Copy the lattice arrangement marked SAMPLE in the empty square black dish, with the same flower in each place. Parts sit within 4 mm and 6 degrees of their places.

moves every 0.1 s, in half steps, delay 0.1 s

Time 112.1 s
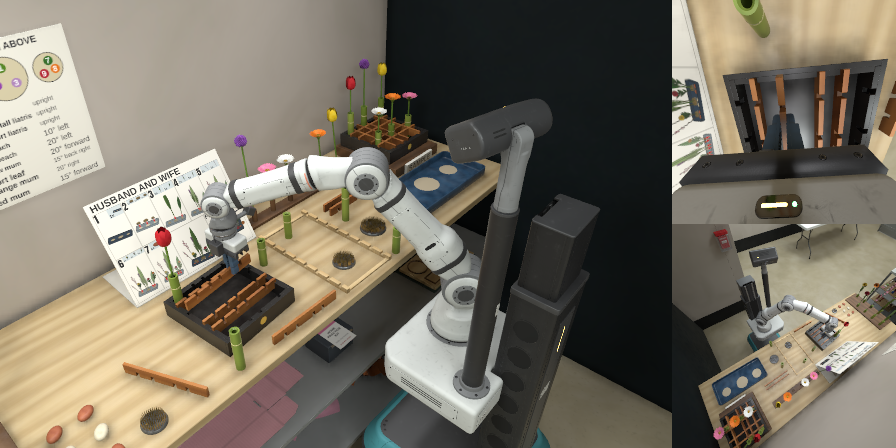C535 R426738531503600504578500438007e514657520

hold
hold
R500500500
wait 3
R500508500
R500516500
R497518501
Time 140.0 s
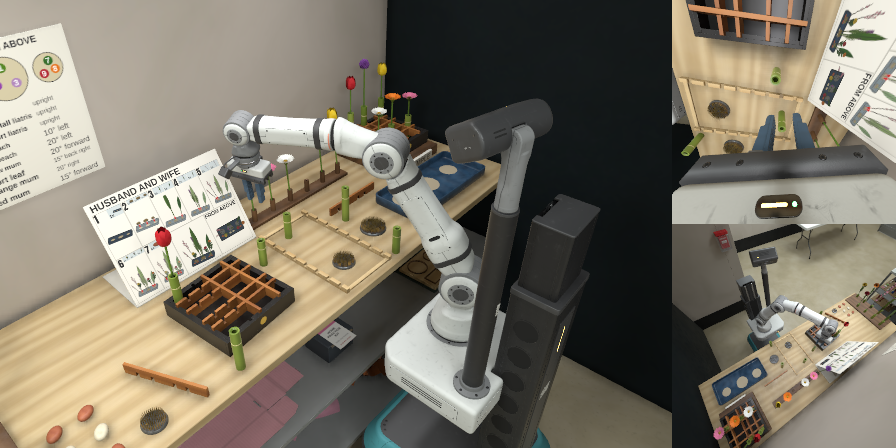C535 R446703575511599513423499564025e526651532

R565480573507584492500
R567492569505584491500
R569500563503582491500
R567508561502582490500
R568516559502584490500
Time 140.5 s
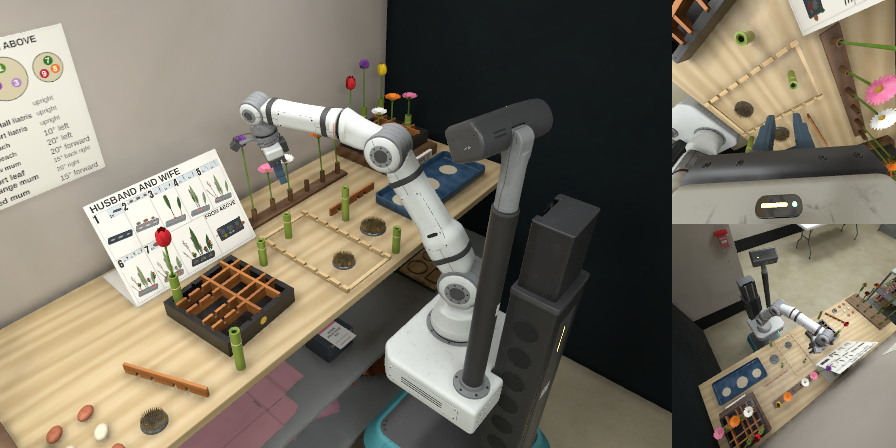C535 R462701590524597505480500598025e528652541

R568522552502584490500
R570528549499584491500
R568532548497582490500
R568534548495582492500
R566536547495584492500
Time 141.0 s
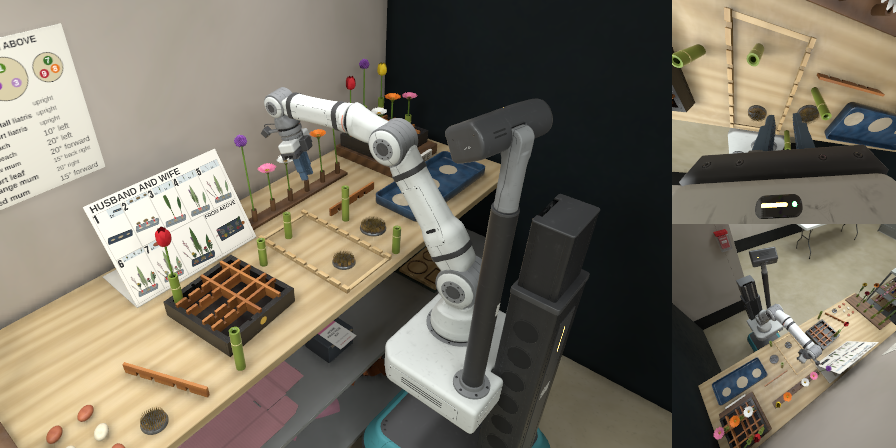C535 R481710604527594480558500581025e533653552

R566536547494584494500
R563536548493584495500
R563534548493582495500
R563534548491582497500
R561534550490584498500
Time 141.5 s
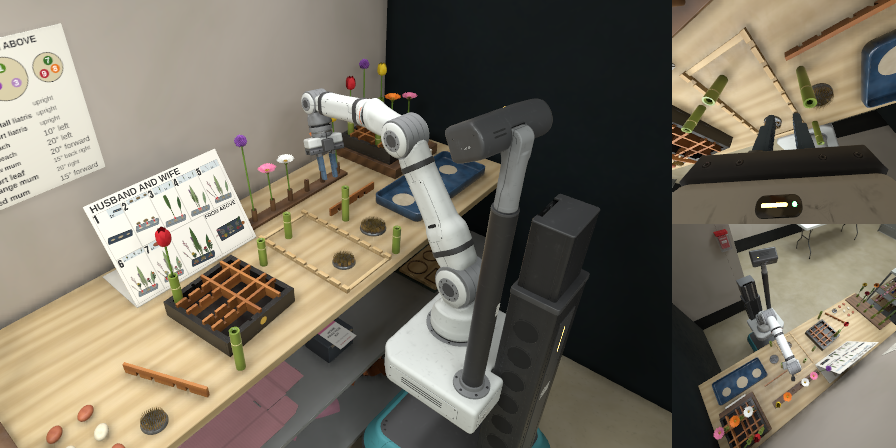C535 R497719617508591460598500520025e542654562

R560534552492584499500
R559534553492582499500
R559536553491582501500
R557540555492582504500
R550554550494572504500
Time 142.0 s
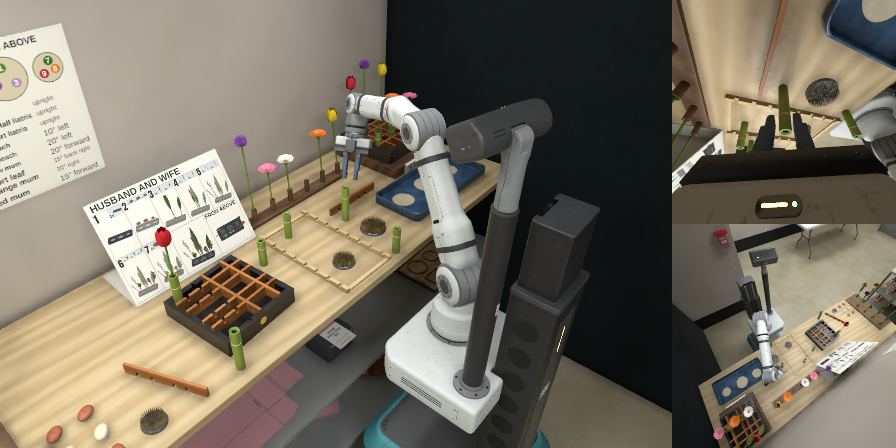C535 R512729630475588458586500449025e555654569

R543568541496558505500
R525566526497536501500
R511548510500516500500
R501526503
hold
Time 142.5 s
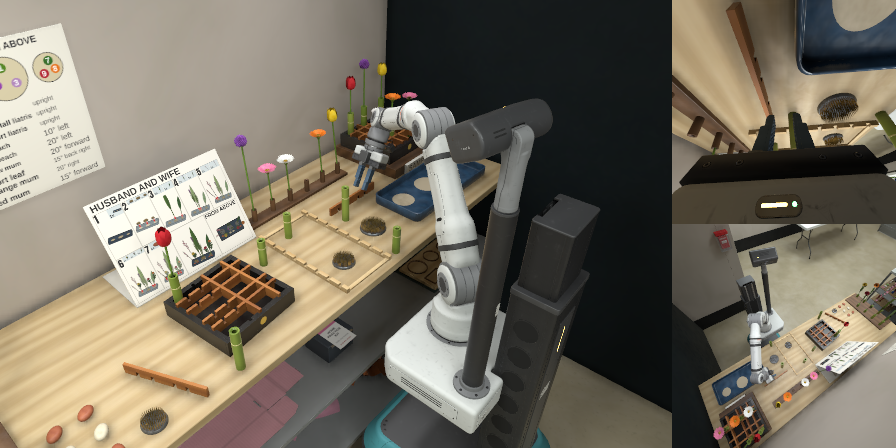C535 R517741635465586464572500431025e560656573

hold
hold
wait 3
R486506510
R471514521
R465526528
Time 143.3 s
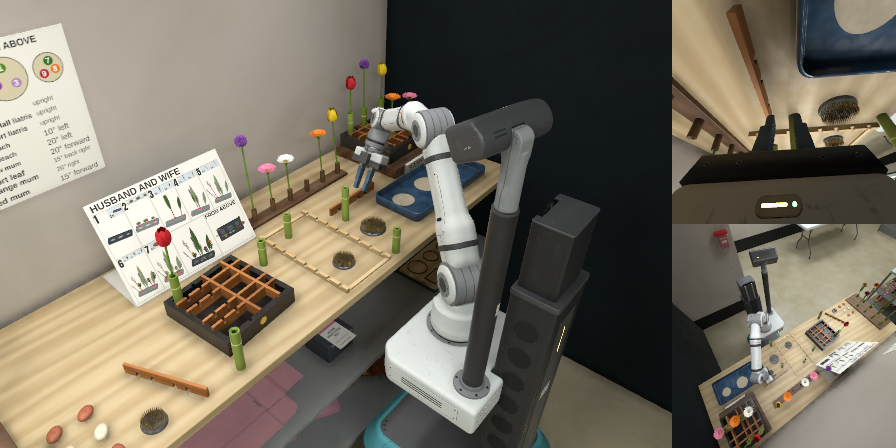C535 R515742636466587464573500431025e558658575

R470532523
R482538515
R492542505
R498540499
R500534500
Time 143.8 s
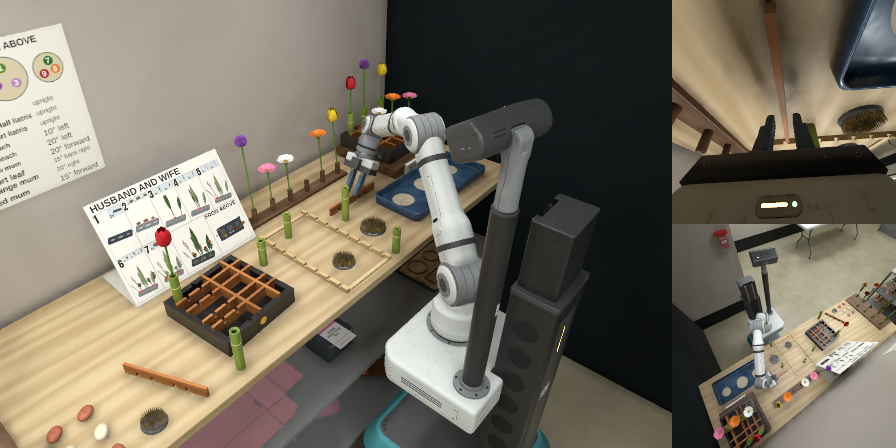C535 R510752640466587464573500431025e555663580

R500520500
hold
hold
R500498500500498500475
R500500500
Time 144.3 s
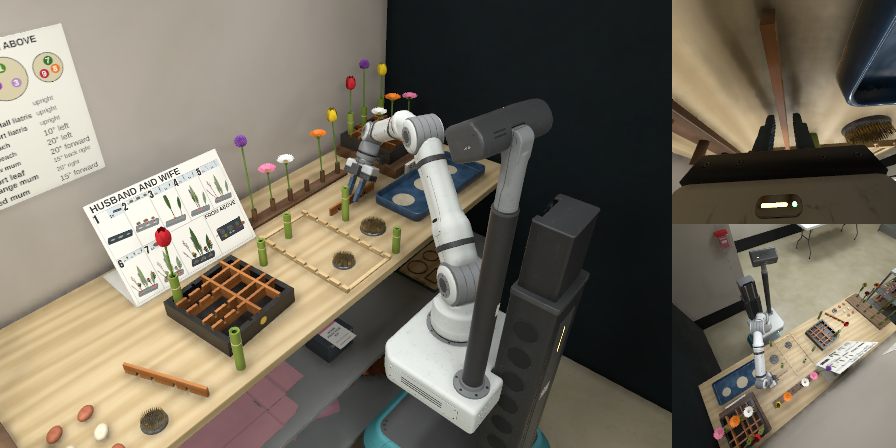C535 R510755640466587463573500432022e555664581

hold
hold
hold
hold
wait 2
R500472500
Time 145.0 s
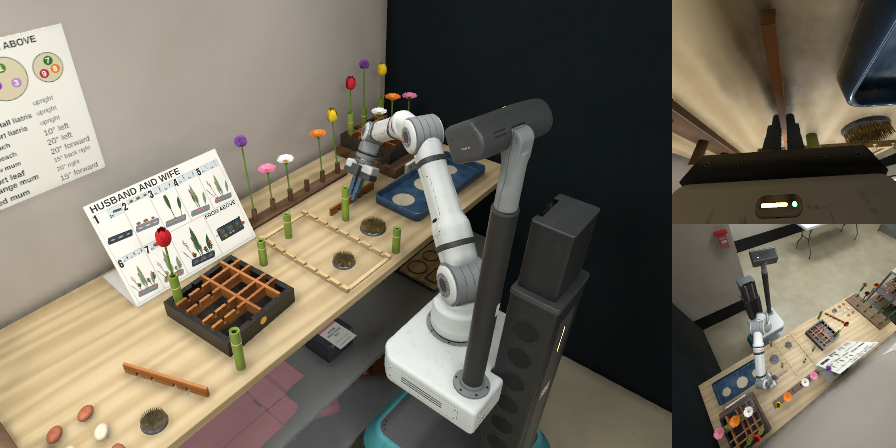C535 R509755640466587463573500432007e555664581

R499442497500498500500
R490416488503488499500
R473410475505472498500
R452404457508448495500
R434402440512428491500
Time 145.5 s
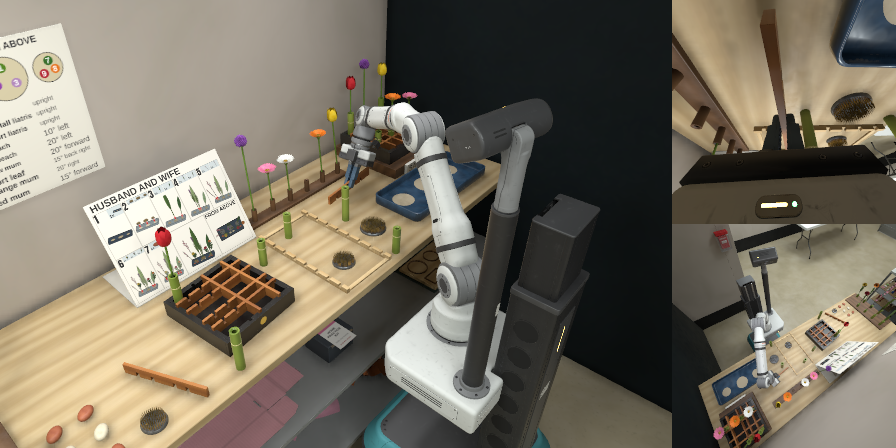C535 R504735636475589461585501448007e552659575

R426400433515420493500
R425402432517418495500
R428404434515418499500
R428410429513416500500
R433420427510416502500
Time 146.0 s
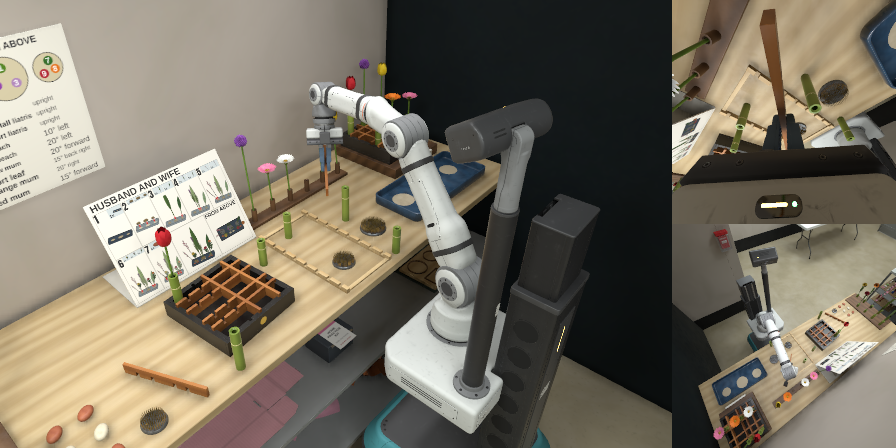C535 R485710618506594467598500518007e538657563

R437428422508416503500
R443438418506416502500
R447446413505416504500
R452456408503416503500
R455464407500416500500
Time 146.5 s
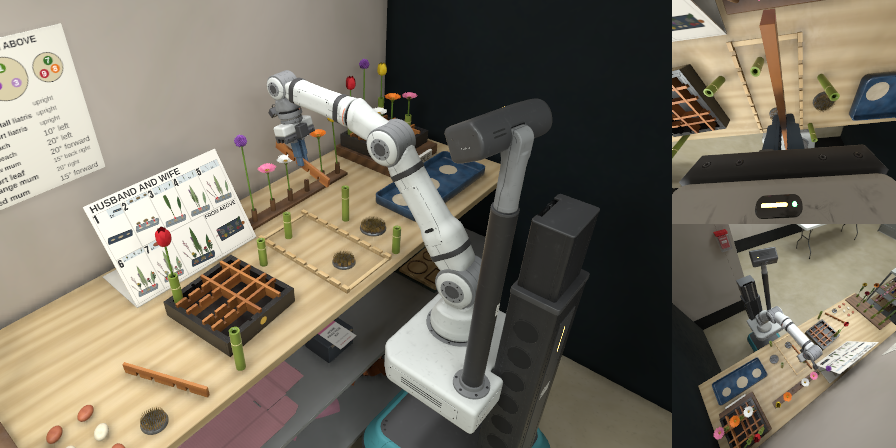C535 R471695597522596484559500581007e530654550

R455476407498416499500
R455486407499416497500
R454496409501416498500
R452504410501414498500
R451514412499416496500
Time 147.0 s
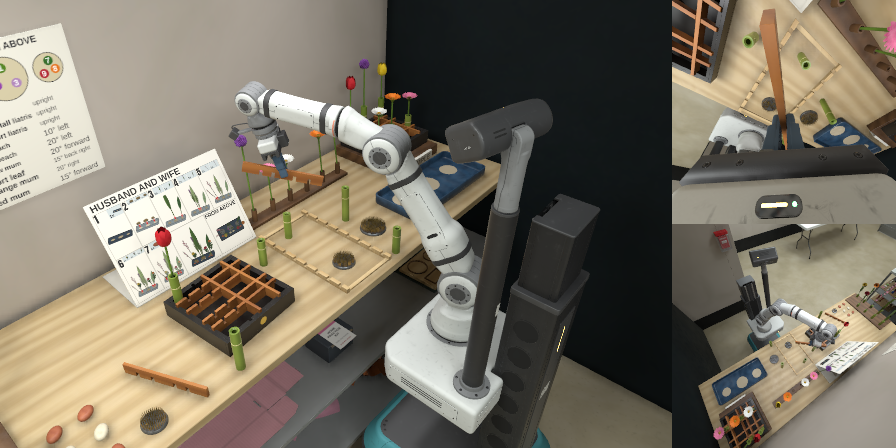C535 R459692573529596504487500599007e526651535

R450522414501416496500
R448528415502416494500
R448530415504416495500
R445536416504416495500
R445538418505416498500
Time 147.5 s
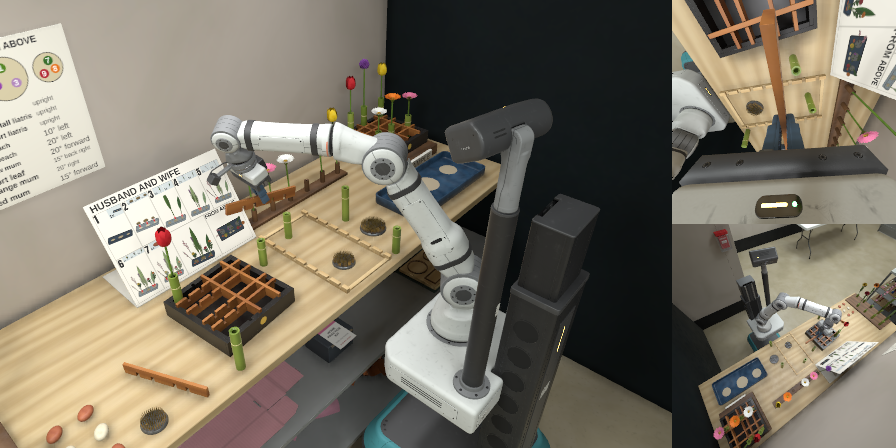C535 R445699551522594527422500563007e524650521

R443540418505416498500
R441540415506414500500
R440540412506414500500
R440538412506416500500
R438540412508416503500
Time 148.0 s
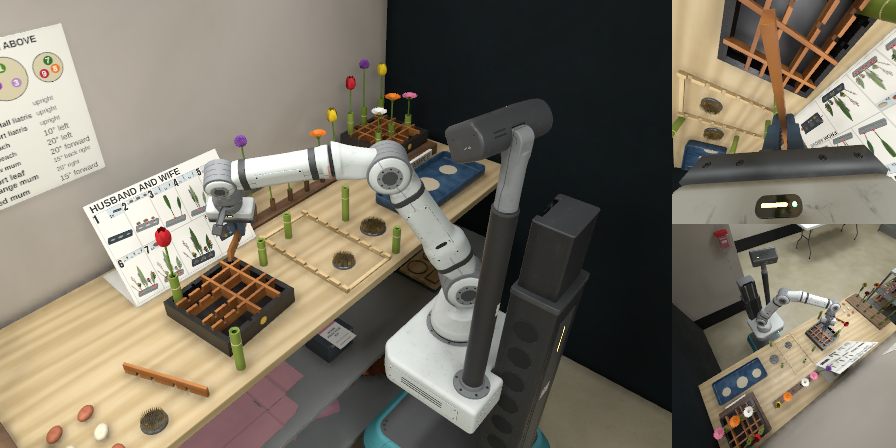C535 R430709530498592540400501492007e525650511

R439542410507416505500
R442546409505416504500
R443554411505418504500
R452572427503434503500
R468582448501454504500
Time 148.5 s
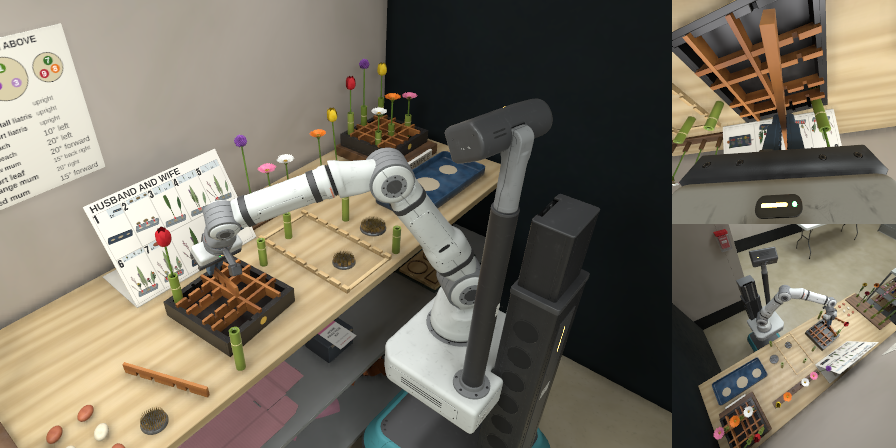C535 R415725506467589531432501427007e524651504

R482578474499474504500
R493560491499490502500
R498532499
hold
hold
